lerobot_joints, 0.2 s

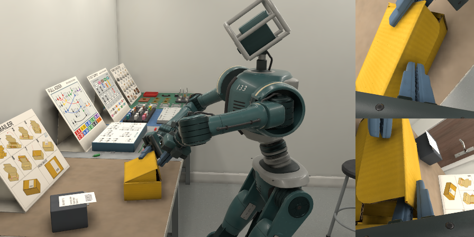R joints 41 59 -71 115 -132 6 -61, 471 -98 94, 57 77 -30, 43 3 90, 7. L joints 87 22 -107 124 -143 69 32, 404 -29 99, 54 -34 -77, -84 -18 -51, 2. Torso joints 400. Base. Camera 560 1408 656, -15 -96 -25, -99 15 0
{"right_j1.pos": 41.0, "right_j2.pos": 59.2, "right_j3.pos": -70.8, "right_j4.pos": 114.6, "right_j5.pos": -131.7, "right_j6.pos": 5.8, "right_j7.pos": -60.9, "right_grip.pos": 7, "left_j1.pos": 87.1, "left_j2.pos": 21.9, "left_j3.pos": -107.0, "left_j4.pos": 124.2, "left_j5.pos": -143.5, "left_j6.pos": 68.7, "left_j7.pos": 31.8, "left_grip.pos": 2, "t1.pos": 399.9, "forward.pos": 0.0, "left.pos": 0.0, "turn_left.pos": 0.0}

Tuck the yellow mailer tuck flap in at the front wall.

{"right_j1.pos": 35.6, "right_j2.pos": 58.2, "right_j3.pos": -67.6, "right_j4.pos": 114.0, "right_j5.pos": -135.4, "right_j6.pos": 3.1, "right_j7.pos": -62.8, "right_grip.pos": 0, "left_j1.pos": 86.6, "left_j2.pos": 21.7, "left_j3.pos": -107.4, "left_j4.pos": 123.7, "left_j5.pos": -144.0, "left_j6.pos": 68.7, "left_j7.pos": 31.8, "left_grip.pos": 6, "t1.pos": 399.7, "forward.pos": -0.1, "left.pos": 0.0, "turn_left.pos": 0.0}
